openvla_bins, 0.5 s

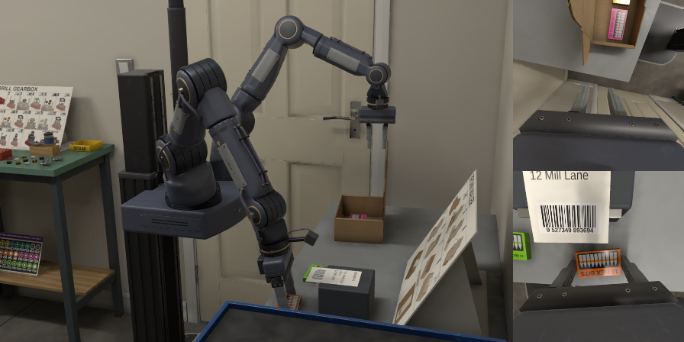R 71 294 1390, 22 95 23, -19 28 -94, 81. L 384 -85 1958, 3 96 28, -98 -3 20, 35. Base. Camera 684, -3 -96 -28

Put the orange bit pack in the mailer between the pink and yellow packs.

122 99 121 128 128 128 173 128 128 128 128 128 128 80 128 128 128
